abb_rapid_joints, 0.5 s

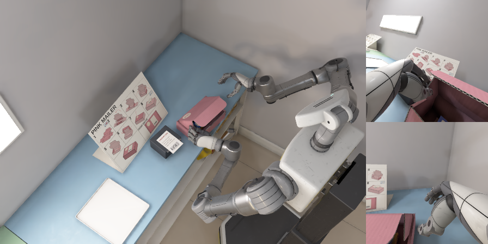R joints 28 64 -63 115 -15 -42 128, 621 -232 949, 38 49 -79, 91 -32 25, 66, tips 12 10 134, 25 92 135, 7 92 135, -11 92 131. L joints 26 17 -76 85 -55 -92 163, 595 32 894, 89 -24 -38, -39 -84 -38, 1, tips 17 -43 134, 26 -65 137, 7 -56 135, -11 -56 131. Torso joints 810. Base. Camera -33 771 2527, 36 -38 -85, -72 -69 1
T_ROB_R: MoveAbsJ [27.8,63.9,-63.5,114.8,-14.8,-42.0,127.8], vmax, fine, tool0;
T_ROB_R: g_MoveTo 65.7;
T_ROB_R: Set_thumb [11.9,9.6,134.1];
T_ROB_R: Set_index [25.0,91.6,135.3];
T_ROB_R: Set_middle [6.7,91.5,135.1];
T_ROB_R: Set_ring [-11.3,92.3,131.4];
T_ROB_L: MoveAbsJ [26.4,17.2,-75.9,85.1,-55.0,-91.9,163.0], vmax, fine, tool0;
T_ROB_L: g_MoveTo 0.8;
T_ROB_L: Set_thumb [17.3,-43.2,134.0];
T_ROB_L: Set_index [25.8,-64.7,136.8];
T_ROB_L: Set_middle [6.7,-55.7,135.3];
T_ROB_L: Set_ring [-11.1,-56.4,130.7];
Set_torso [809.6];
Set_base [0.0,0.0,0.0];

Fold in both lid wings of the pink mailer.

T_ROB_R: MoveAbsJ [54.5,68.7,-79.5,121.3,22.9,-48.2,103.8], vmax, fine, tool0;
T_ROB_R: g_MoveTo 65.6;
T_ROB_R: Set_thumb [11.7,10.3,134.4];
T_ROB_R: Set_index [25.0,91.7,135.3];
T_ROB_R: Set_middle [6.8,91.6,135.2];
T_ROB_R: Set_ring [-11.3,92.6,131.2];
T_ROB_L: MoveAbsJ [26.4,17.4,-76.0,85.1,-54.9,-91.6,162.9], vmax, fine, tool0;
T_ROB_L: g_MoveTo 0.0;
T_ROB_L: Set_thumb [19.2,-56.7,129.2];
T_ROB_L: Set_index [24.1,-54.3,133.6];
T_ROB_L: Set_middle [6.6,-54.2,134.8];
T_ROB_L: Set_ring [-11.1,-56.9,130.8];
Set_base [-0.1,0.0,0.0];
